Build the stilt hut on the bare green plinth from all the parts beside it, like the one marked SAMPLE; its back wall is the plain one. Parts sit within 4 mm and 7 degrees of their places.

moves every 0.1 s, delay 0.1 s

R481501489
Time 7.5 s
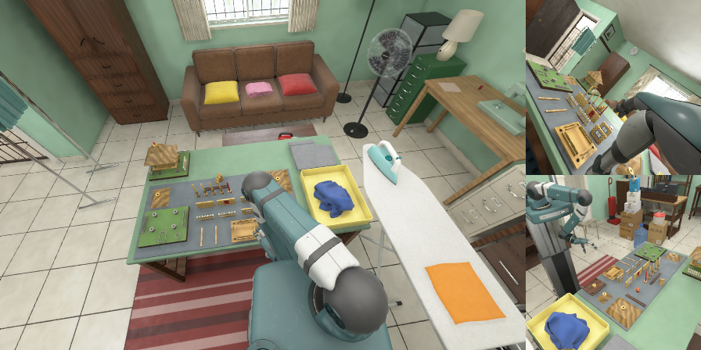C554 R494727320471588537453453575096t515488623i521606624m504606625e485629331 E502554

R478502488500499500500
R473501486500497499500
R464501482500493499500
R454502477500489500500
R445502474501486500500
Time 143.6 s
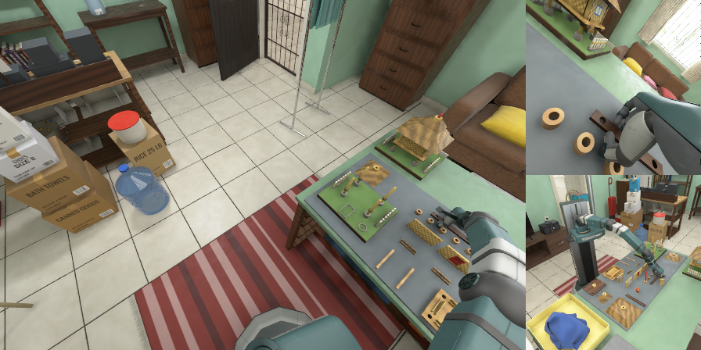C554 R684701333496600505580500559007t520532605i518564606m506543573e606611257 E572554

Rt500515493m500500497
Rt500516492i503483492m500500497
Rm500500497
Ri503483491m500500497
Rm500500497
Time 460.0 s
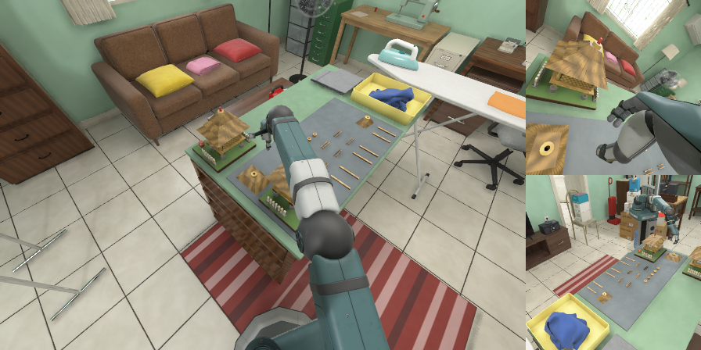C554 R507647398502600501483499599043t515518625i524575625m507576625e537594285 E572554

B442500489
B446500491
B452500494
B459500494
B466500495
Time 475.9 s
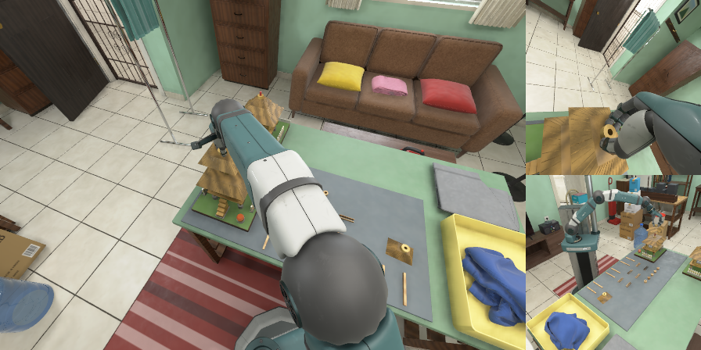C554 R467624363498600499462500593020t515529624i524564625m506564625e517560258 E572554

R501505500
R501506500
R500506500
R500506500
R500506499
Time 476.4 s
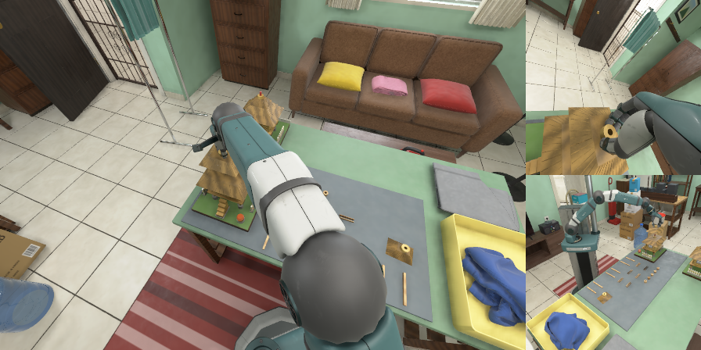C554 R467626364498600499462500593020t515529624i524564625m506564625e517560259 E572554

R500506499
R500506499
R500507500
R500507500
R500506500
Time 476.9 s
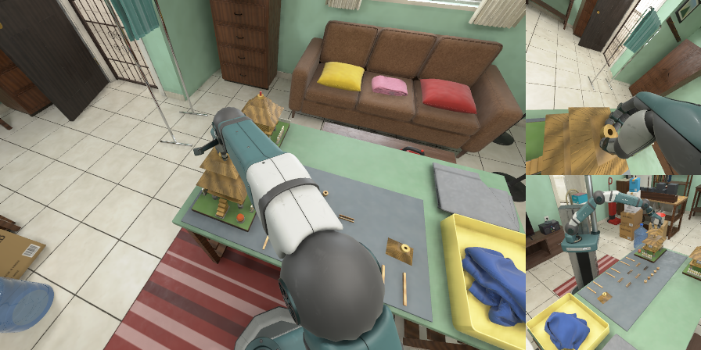C554 R467629364498600499462500593020t515529624i524564625m506564625e517561259 E572554

R500504500
R500503500
hold
hold
hold
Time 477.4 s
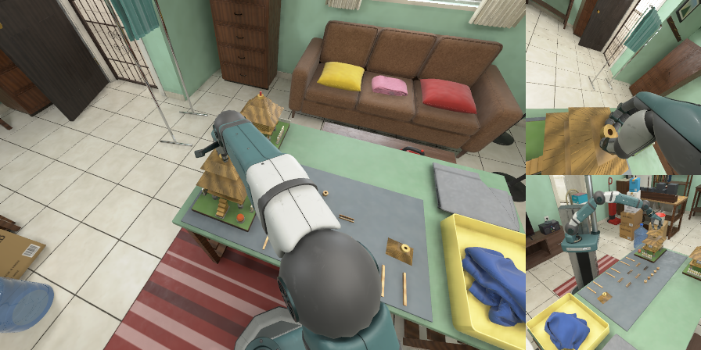C554 R467631364498600499462500593020t515529624i524564625m506564625e517561259 E572554

R500507499
R500514499
R500522499
R500525500
R501523500
R501519500
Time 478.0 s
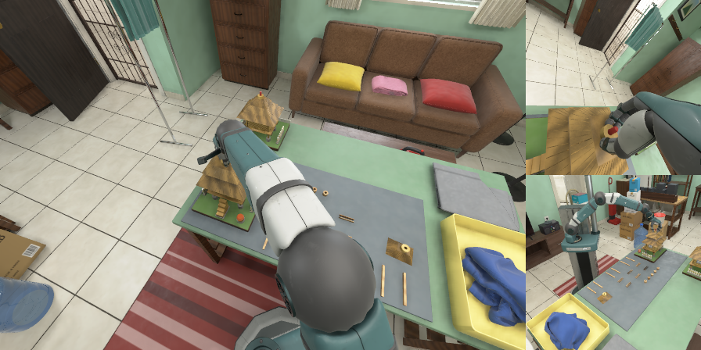C554 R467639364498600499462500593020t515529624i524564625m506564625e516563261 E572554

R500512500t502515496i499491497m499493498
R500507499t501511497i499493498m500495498
R500503499t500504499i500498499m500498499
Rt500499500i500501500m500501500
Rt500497500i500503500m500503500
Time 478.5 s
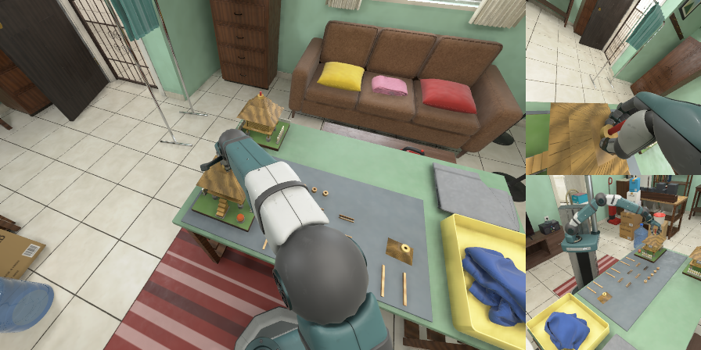C554 R467644364498600499462500593022t515528624i524565625m506565625e516564262 E572554

Rt500495500i500505500m500505500
Rt500489500i500511500m500511500
Rt501491500i500508500m500508500
Rt501495500
hold
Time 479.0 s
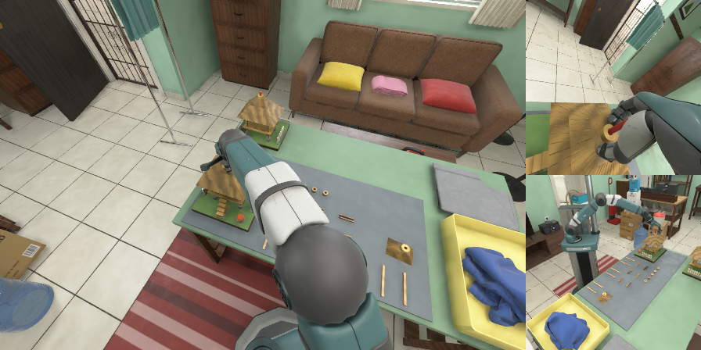C554 R467644363498600499462500593041t515518624i524575625m506575625e516564262 E572554

hold
R500500500
R500495500
R500487500t500499500i500502500m500502500
R501473500
R503462499500501500500
R506459497
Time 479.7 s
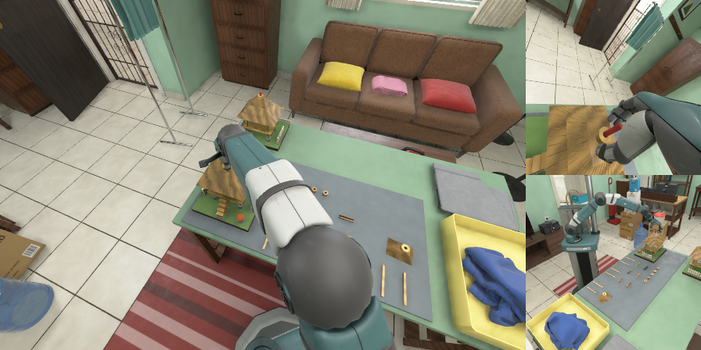C554 R467638364498600499462500593044t515518624i524576625m506577625e516563260 E572554

R510463495500501500500
R518476493500502500500
R527490490499504500500
R538505487499505500500
R545514483500506500500
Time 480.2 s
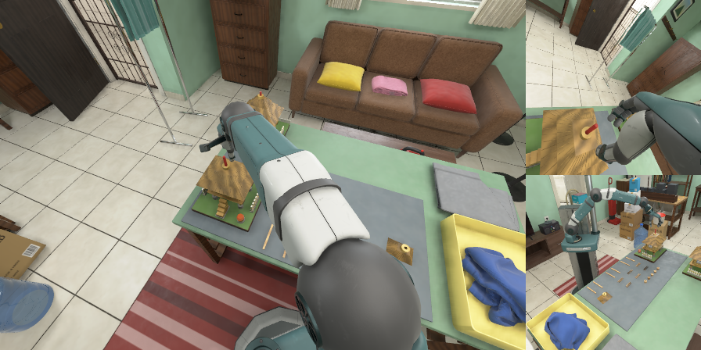C554 R475623361498600499466500594045t515517624i524577625m506577625e521555254 E572554

R551519481500507499500
R552519481500507499500
R553520482500508499500
R553520482499508499500
R553520481499509499500
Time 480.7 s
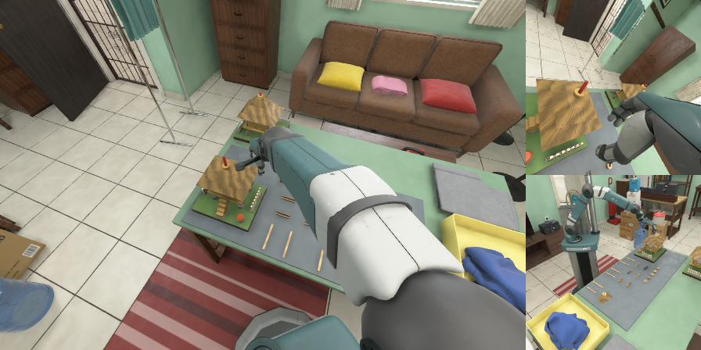C554 R499631351498600500477499597045t515517624i524577625m506577625e531546245 E572554

R554520481500509499500
R554520481500509499500
R554520481500510499500
R554520481499510500500
R554520481499510499500
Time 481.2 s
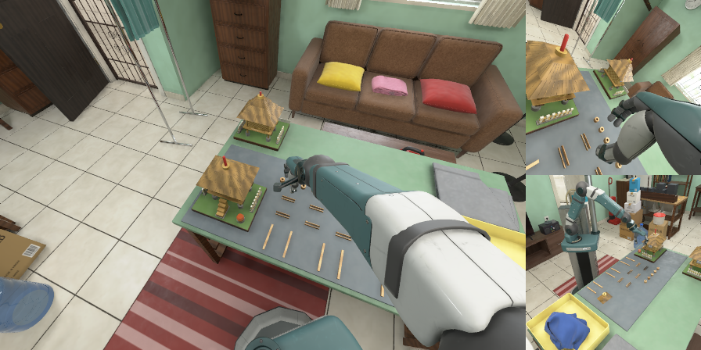C554 R528642341498600501495499600045t515517624i524577625m506577625e540541239 E572554

R554520482500510499500
R554520481500511499500
R555520481500512500500
R554520481500512500500
R555521481499511499500
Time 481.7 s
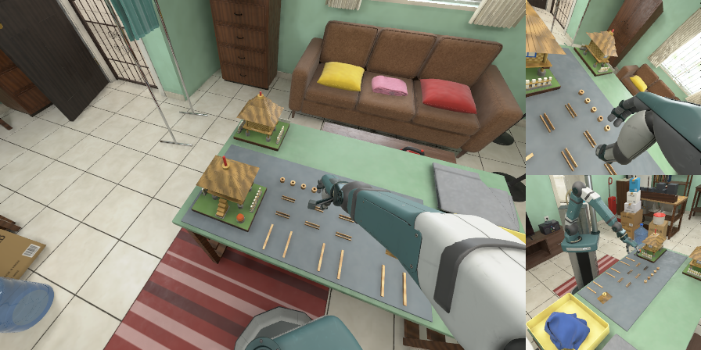C554 R552651332498600501513500599045t515517624i524577625m506577625e546541237 E572554

R555520481499511499500
R555520480500512499500
R555520480500512499500
R555521480500512499500
R555520481500512500500
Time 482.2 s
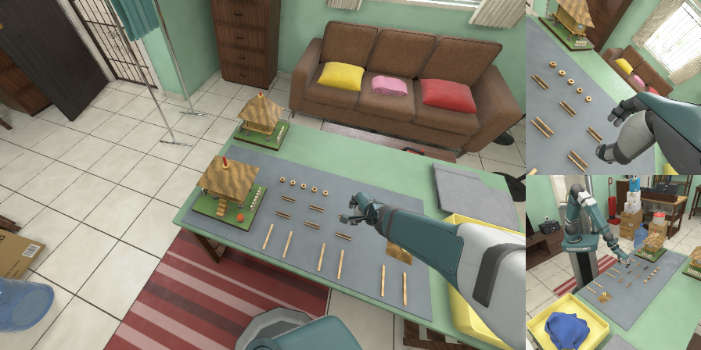C554 R579660322499600500533500594045t515517624i524577625m506577625e555543239 E572554

R555520480500513500500
R555520480500512499500
R555520480500512499500
R554520480500512499500
R553520480499511499500
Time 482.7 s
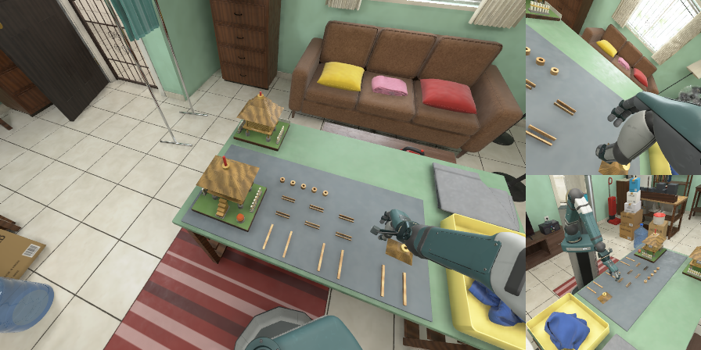C554 R605670313499600501553500585045t515517624i524577625m506577625e567547242 E572554

R551520481499510499500
R541521484500508499500
R530523488500506499500
R516520494
R507516497
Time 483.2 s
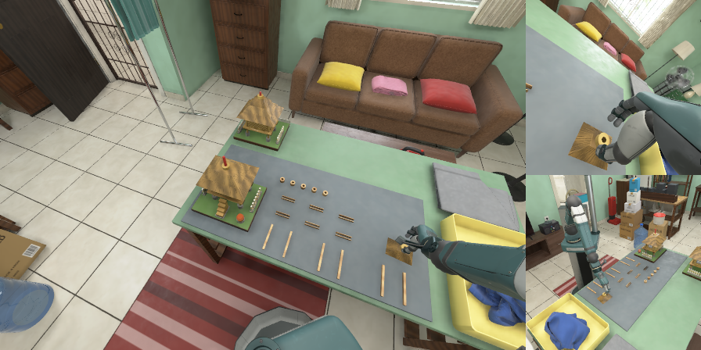C554 R627681305500600500566500575045t515517624i524577625m506577625e580555245 E571554

R502510499
hold
R500502500
hold
hold
R500505500
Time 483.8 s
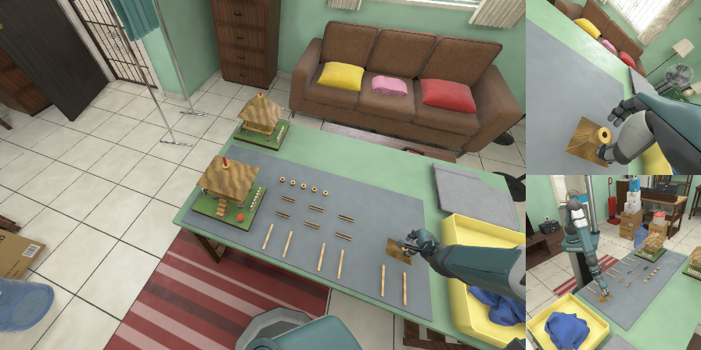C554 R629685304500600500566500575045t515517624i524577625m506577625e583558246 E572554

R500509501
R500511501
R500510500
R500507500
R500503500
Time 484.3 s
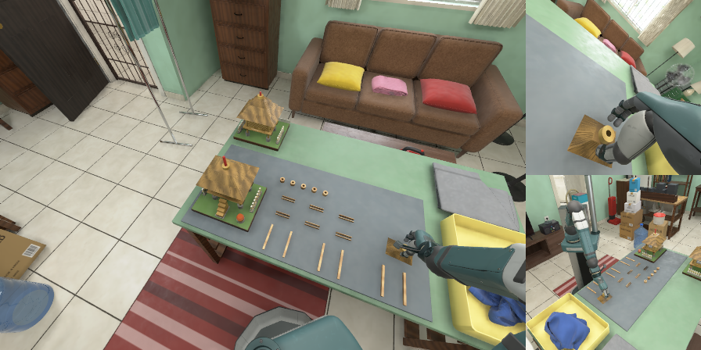C554 R629689304500600500566500575045t515517624i524577625m506577625e584560248 E572554

hold
Rt500506500i500495500m500495500
Rt500512500i500489500m500489500
Rt500512500i500489500m500489500
Rt500511500i500489500m500488500
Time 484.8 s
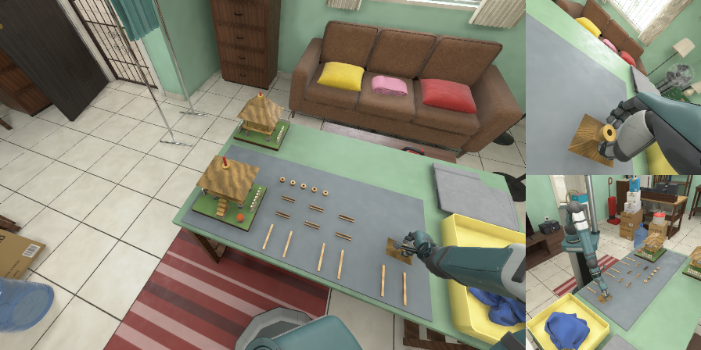C554 R629689304500600500566500575030t515525624i524570625m506570625e584561248 E572554

Rt500501500i500499500m500499500
Rt500506498i499498499m500498499
Rt501513495i499496498m500496497
Rt501515495i499493498m500493497
Rt501514496i499492498m500492497
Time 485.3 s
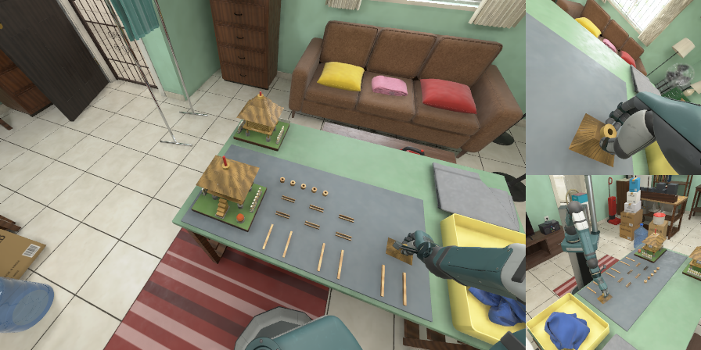C554 R629689304500600500566500575020t516531623i524565625m506566625e584561248 E572554

hold
hold
Rt501514496
hold
hold
R500501501
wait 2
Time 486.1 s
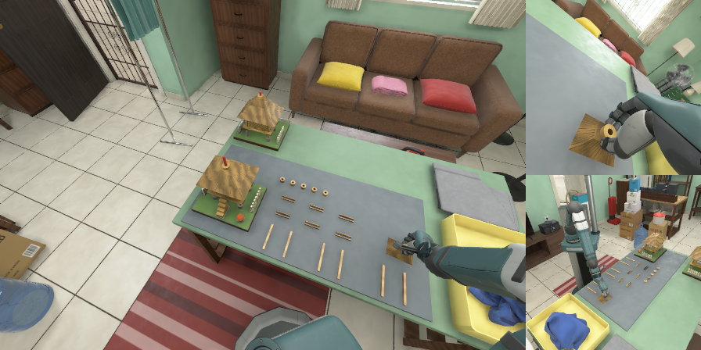C554 R629689304500600500566500575020t515530624i524565625m507565625e584561248 E572554

hold
R499495500
R498488501
R492482503500499500500
R482480506500497500500
R469485512500493500500
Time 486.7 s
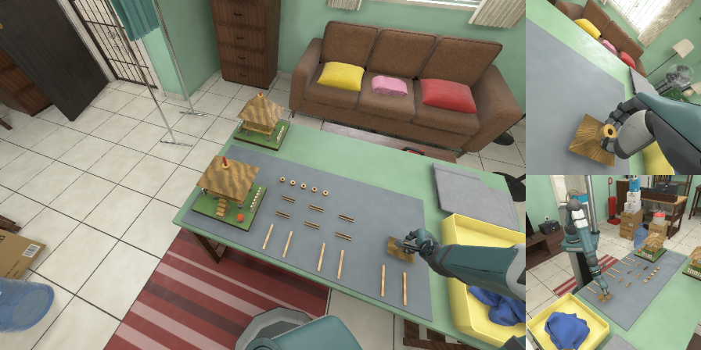C554 R628685304500600500566500575020t515530624i524565625m507565625e582558247 E572554

R457493516500491500500
R449498519500489500500
R445499520500488500500
R444499521500487500500
R444499521500487500500
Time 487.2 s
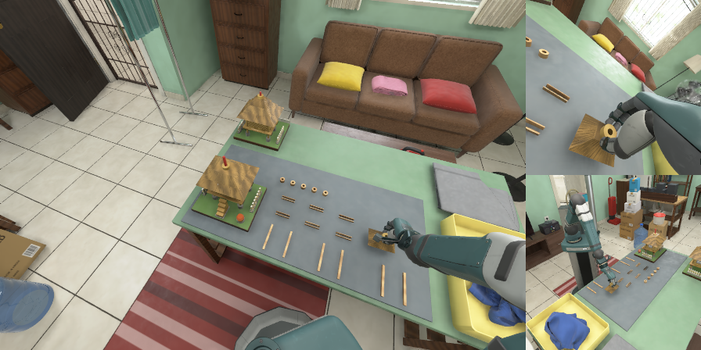C554 R607680312500600500553500585020t515530624i524565625m507565625e571553248 E572554

R443499522500487501500
R442500521500487501500
R442499521500487501500
R443499521500487501500
R448499520500488501500
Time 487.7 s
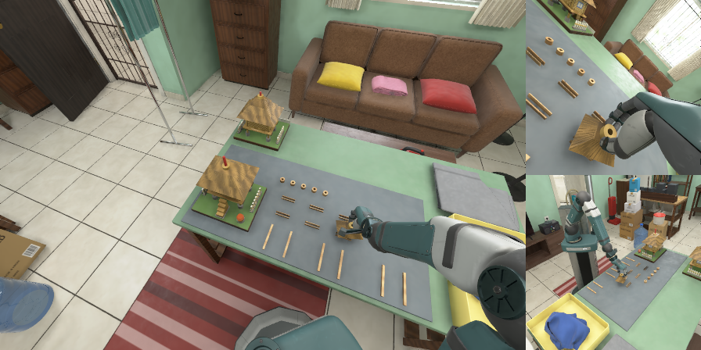C554 R579679322500600500532500595020t515530624i524565625m507565625e560552252 E572554

R454500517500490501500
R465500512500493501500
R477500508501495500500
R488501504
hold
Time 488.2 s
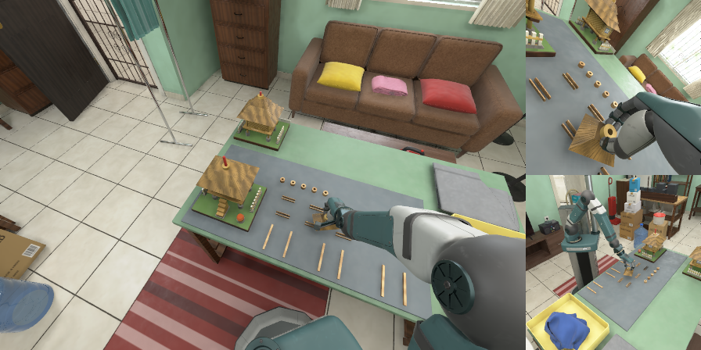C554 R560678329500600500516500599020t515530624i524565625m507565625e551552255 E572554

hold
hold
hold
R499501500 B497500498
B491500494
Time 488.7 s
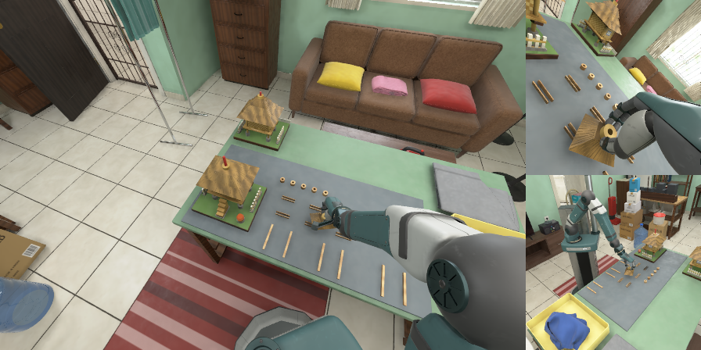C554 R559679330500600500516500599020t515530624i524565625m507565625e551552255 E572554

B484500489
B478500485
B472500480
B466501476
R500500500 B460501472
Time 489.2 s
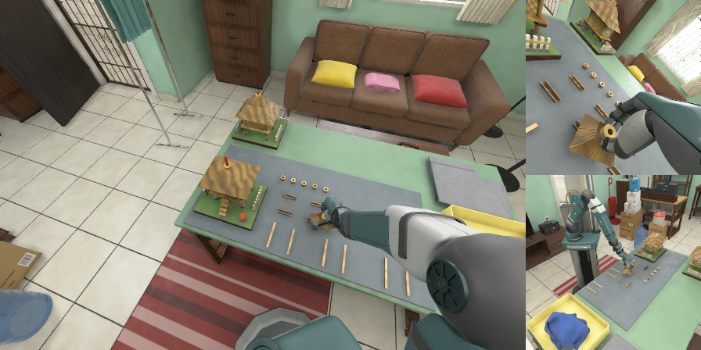C554 R559679330500600500516500599020t515530624i524565625m507565625e551552256 E571554

B454501469
B449502465
R500501499 B444502461
B440502459
B436503457
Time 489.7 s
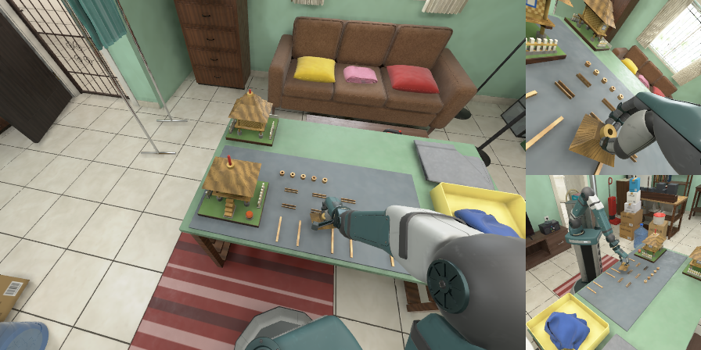C554 R559679330500600500516500599020t515530624i524565625m507565625e553552256 E571554

B432503453
R501501500 B429503452
B427503451
B425504448
B423504447
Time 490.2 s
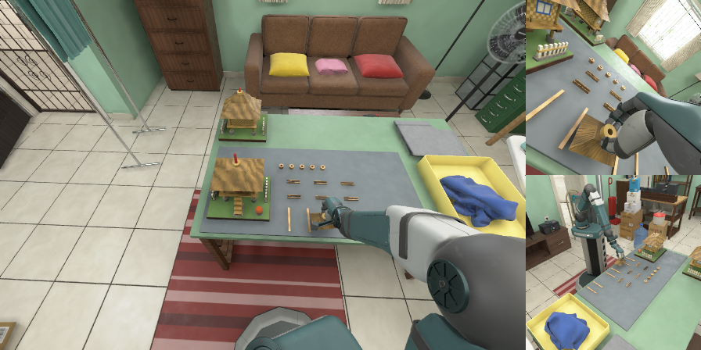C554 R559679330500600500516500599020t515530624i524565625m507565625e553552257 E572554

B422504448
B422504448
B423504447
R501501500 B423504448
B424504449
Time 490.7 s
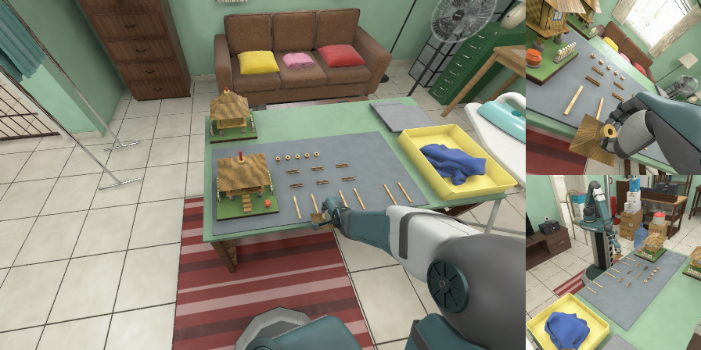C554 R559679330500600501516499599020t515530624i524565625m507565625e553552257 E572554

B426504450
B429503452
B432503455
B436503456
B440503458
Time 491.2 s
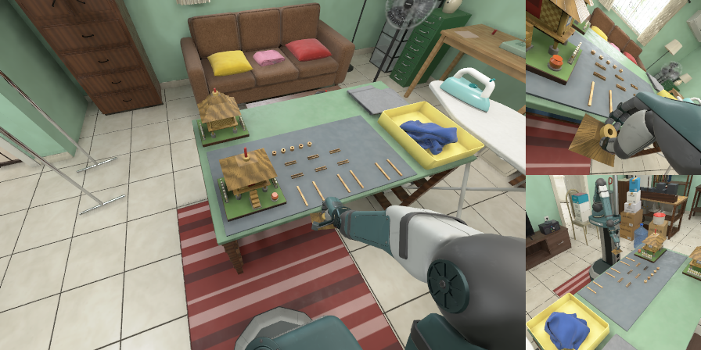C554 R559678330500600501516499599020t515530624i524565625m507565625e553552256 E572554

B444502463
B449502467
B454502469
B460502472
R500501500 B465501477
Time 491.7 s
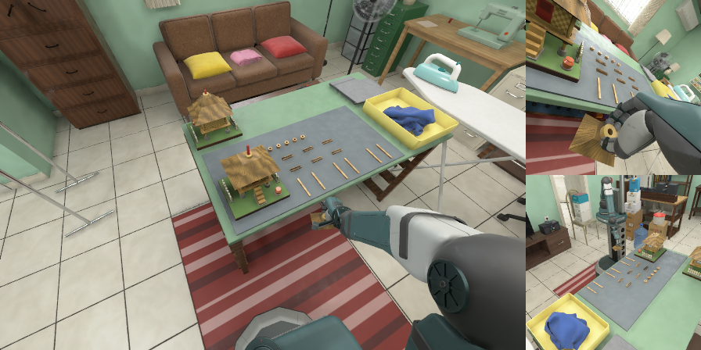C554 R559678329500600501516499599020t515530624i524565625m507565625e552552256 E572554

B472501483
B478501486
R500501500 B485501490
B491501494
hold
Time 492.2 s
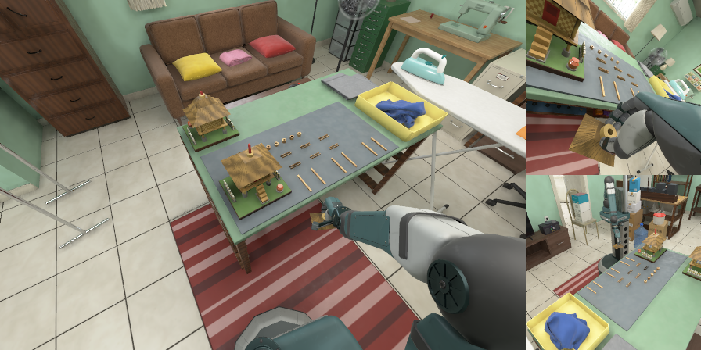C554 R559678329500600501516499599020t515530624i524565625m507565625e551552255 E572554

hold
hold
hold
hold
hold
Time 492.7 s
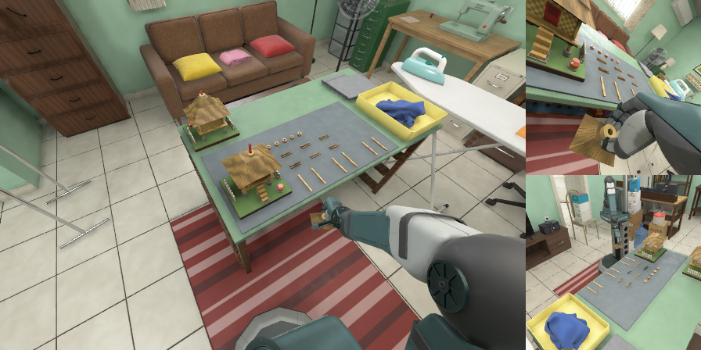C554 R559678329500600500516500599020t515530624i524565625m507565625e551552255 E572554

hold
R500501500
hold
hold
R497497502500499500500 B500500500
R492492505500498500500
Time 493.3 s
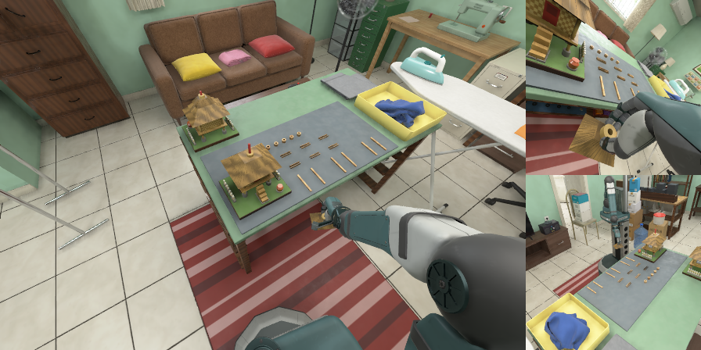C554 R559678329500600500516500599020t515530624i524565625m507565625e551552255 E572554

R484484511500496500500
R477477515500495500500
R471470520500494500500
R467467522500493500500
R465465524500493500500
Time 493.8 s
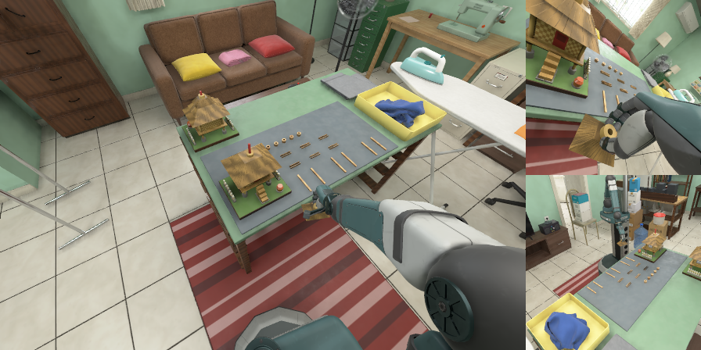C554 R548667337500600500507500600020t515530624i524564625m507565625e547549251 E572554

R464465524500493500500
R464464524500493500500
R464464524500493500500
R464465523500494501500
R464465523500494501500
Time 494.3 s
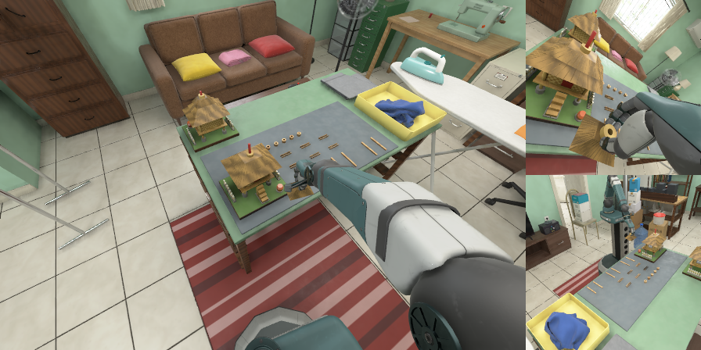C554 R531649349500600500494500600020t515530624i524564625m507565625e540547248 E572554

R464465523500494500500
R464465524500494500500
R464465524501495500500
R464464524501495501500
R464465523500495500500
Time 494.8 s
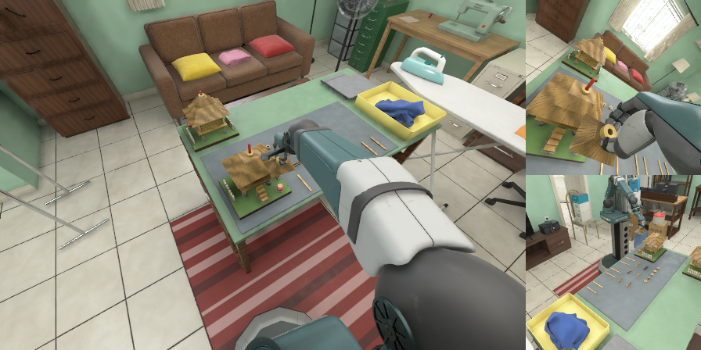C554 R513630362500600500484500599020t515530624i524564625m507565625e535549251 E572554

R464466523500495500500
R463472525501495500500
R461479526501495500500
R465490523500496500500
R472501519500497500500
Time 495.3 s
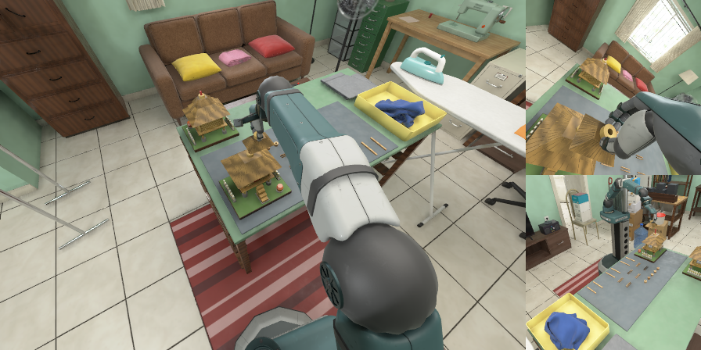C554 R494615374500600500475500597020t515530624i524564625m507565625e528558260 E572554

R482513511501498501500
R491522505
R497521501
R499516500
R500509499
